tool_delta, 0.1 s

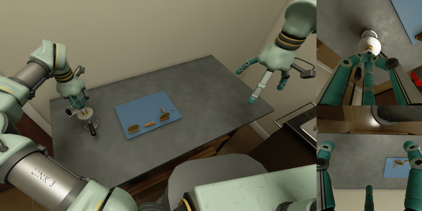R 353 364 389, 0 100 -1, -100 0 5, 142, tips 0 -82 147, 71 41 147, -71 41 147. L -312 526 415, 0 100 -1, 96 0 29, 0, tips 0 3 146, 5 -4 146, -4 -5 146. Base. Camera 697, 3 78 62, 100 -4 0

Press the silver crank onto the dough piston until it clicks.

R502500499500500500500t500500500 L498499452500500500556t500472475i464522460m534523461 B500500500
